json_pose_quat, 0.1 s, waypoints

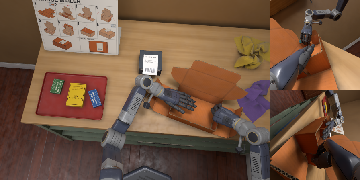R 592 -119 906, 62 7 -78, -11 99 0, 0, tips 15 40 124, 20 53 126, 3 51 124, -13 50 122, -28 49 109. L 543 86 871, -10 -35 -93, -16 93 -33, 29, tips 54 -105 74, 27 -144 97, 4 -154 102, -18 -145 97, -40 -123 85. Base. Camera 191 168 1941, 32 12 -94, 37 -93 1
{"right": {"position": [0.592, -0.119, 0.906], "rotation": [0.329, -0.054, 0.943, 0.018], "gripper": 0.000, "thumb": [0.015, 0.040, 0.124], "index": [0.020, 0.053, 0.126], "middle": [0.003, 0.051, 0.124], "ring": [-0.013, 0.050, 0.122], "little": [-0.028, 0.049, 0.109]}, "left": {"position": [0.543, 0.086, 0.871], "rotation": [0.065, 0.072, -0.980, 0.173], "gripper": 0.029, "thumb": [0.054, -0.105, 0.074], "index": [0.027, -0.144, 0.097], "middle": [0.004, -0.154, 0.102], "ring": [-0.018, -0.145, 0.097], "little": [-0.040, -0.123, 0.085]}, "base": [0.000, 0.000, 0.000]}

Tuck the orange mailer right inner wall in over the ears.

{"right": {"position": [0.593, -0.120, 0.900], "rotation": [0.321, -0.052, 0.945, 0.015], "thumb": [0.026, 0.070, 0.109], "index": [0.019, 0.033, 0.117], "middle": [0.005, 0.044, 0.121], "ring": [-0.012, 0.046, 0.121], "little": [-0.028, 0.048, 0.110]}, "left": {"position": [0.546, 0.086, 0.861], "rotation": [0.071, 0.075, -0.980, 0.173], "thumb": [0.055, -0.104, 0.075], "ring": [-0.018, -0.144, 0.098], "little": [-0.039, -0.123, 0.085]}}
